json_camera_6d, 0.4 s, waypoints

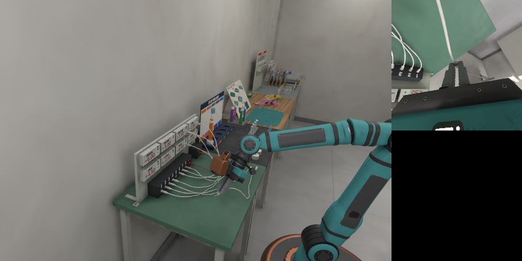R 109 250 1082, -51 86 7, 48 36 -80, 9. Base. Camera 795, 5 -92 -39
{"arm": {"position": [0.109, 0.250, 1.082], "rotation": [0.708, 0.375, 0.598, 0.485, 0.357, -0.798], "gripper": 0.009}, "base": [0.000, 0.000, 0.000]}

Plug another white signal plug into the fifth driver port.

{"arm": {"position": [0.038, 0.212, 1.219], "rotation": [0.803, 0.540, 0.253, 0.023, 0.396, -0.918], "gripper": 0.000}, "base": [0.000, 0.000, 0.000]}
